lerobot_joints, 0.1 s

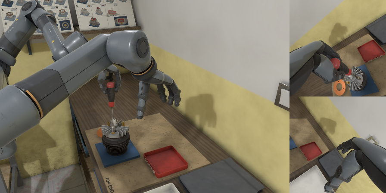R joints 68 111 -45 119 112 -65 13, 515 -335 418, 0 0 -100, 94 35 0, 96, tips 17 -13 122, 29 106 123, 6 107 125, -18 107 121. L joints 127 55 -98 127 86 -74 105, 488 -16 354, -1 -1 -100, -99 -11 1, 25, tips 17 -27 123, 25 -68 124, 6 -68 124, -13 -42 58. Torso joints 723. Base. Camera 222 -862 738, 40 81 -43, 89 -45 -2
{"right_j1.pos": 68.4, "right_j2.pos": 111.4, "right_j3.pos": -44.6, "right_j4.pos": 119.2, "right_j5.pos": 111.5, "right_j6.pos": -64.7, "right_j7.pos": 12.6, "right_grip.pos": 100, "right_thumb_x.pos": 16.9, "right_thumb_y.pos": -12.8, "right_thumb_z.pos": 121.9, "right_index_x.pos": 29.1, "right_index_y.pos": 106.0, "right_index_z.pos": 123.5, "right_middle_x.pos": 5.6, "right_middle_y.pos": 107.0, "right_middle_z.pos": 124.6, "right_ring_x.pos": -18.0, "right_ring_y.pos": 106.9, "right_ring_z.pos": 121.1, "left_j1.pos": 127.3, "left_j2.pos": 55.5, "left_j3.pos": -97.6, "left_j4.pos": 127.2, "left_j5.pos": 85.9, "left_j6.pos": -73.7, "left_j7.pos": 104.8, "left_grip.pos": 26, "left_thumb_x.pos": 17.1, "left_thumb_y.pos": -26.6, "left_thumb_z.pos": 123.0, "left_index_x.pos": 25.4, "left_index_y.pos": -67.9, "left_index_z.pos": 124.3, "left_middle_x.pos": 5.6, "left_middle_y.pos": -68.4, "left_middle_z.pos": 124.1, "left_ring_x.pos": -13.4, "left_ring_y.pos": -41.7, "left_ring_z.pos": 57.9, "t1.pos": 723.2, "forward.pos": 0.0, "left.pos": 0.0, "turn_left.pos": 0.0}

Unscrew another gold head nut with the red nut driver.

{"right_j1.pos": 68.4, "right_j2.pos": 111.3, "right_j3.pos": -44.6, "right_j4.pos": 119.2, "right_j5.pos": 111.4, "right_j6.pos": -64.7, "right_j7.pos": 12.6, "right_grip.pos": 100, "right_thumb_x.pos": 16.8, "right_thumb_y.pos": -12.7, "right_thumb_z.pos": 121.9, "right_index_x.pos": 29.1, "right_index_y.pos": 105.9, "right_index_z.pos": 123.5, "right_middle_x.pos": 5.6, "right_middle_y.pos": 107.0, "right_middle_z.pos": 124.6, "right_ring_x.pos": -18.0, "right_ring_y.pos": 106.8, "right_ring_z.pos": 121.1, "left_j1.pos": 130.9, "left_j2.pos": 44.3, "left_j3.pos": -98.2, "left_j4.pos": 117.5, "left_j5.pos": 97.9, "left_j6.pos": -88.3, "left_j7.pos": 127.4, "left_grip.pos": 11, "left_thumb_x.pos": 18.0, "left_thumb_y.pos": -39.1, "left_thumb_z.pos": 119.4, "left_index_x.pos": 24.5, "left_index_y.pos": -61.8, "left_index_z.pos": 122.9, "left_middle_x.pos": 5.6, "left_middle_y.pos": -61.3, "left_middle_z.pos": 122.1, "left_ring_x.pos": -13.3, "left_ring_y.pos": -42.2, "left_ring_z.pos": 56.9, "t1.pos": 723.6, "forward.pos": 0.0, "left.pos": -0.1, "turn_left.pos": 0.0}
